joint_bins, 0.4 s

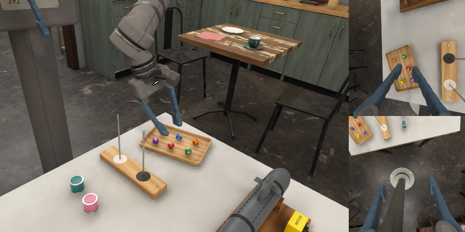R joints 104 38 -83 120 -114 120 -144, 400 -115 296, 0 0 -100, 14 -99 0, 124. L joints 92 14 -109 66 -133 96 -157, 689 154 98, 24 31 -92, -2 -94 -33, 30. Camera 1155 -236 506, -64 56 -53, 62 78 7

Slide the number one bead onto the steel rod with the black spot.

128 128 128 128 128 128 128 255 120 154 138 163 115 104 159 62
